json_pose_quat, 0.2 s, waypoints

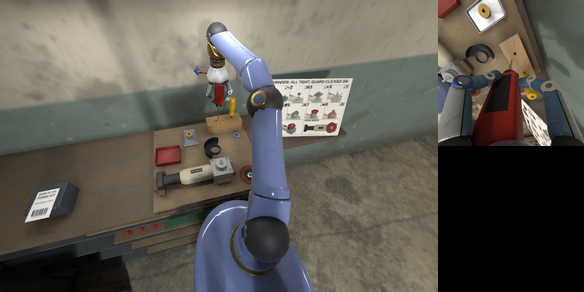R 642 -23 239, -3 0 -100, 52 -85 -2, 39, tips 0 -28 145, 9 16 143, -34 9 146. Base. Head -14 52. Camera 14 132 695, 60 -15 -78, -25 -97 0
{"arm": {"position": [0.642, -0.023, 0.239], "rotation": [0.005, -0.963, -0.269, 0.012], "gripper": 0.039, "thumb": [0.000, -0.028, 0.145], "index": [0.009, 0.016, 0.143], "middle": [-0.034, 0.009, 0.146]}, "base": [0.000, 0.000, 0.000], "head": [-0.250, 0.901]}

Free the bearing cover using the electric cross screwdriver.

{"arm": {"position": [0.657, -0.023, 0.236], "rotation": [0.001, -0.967, -0.253, 0.007], "gripper": 0.024, "thumb": [0.000, 0.002, 0.129], "index": [-0.019, -0.004, 0.118], "middle": [0.008, -0.013, 0.120]}, "head": [-0.252, 0.900]}
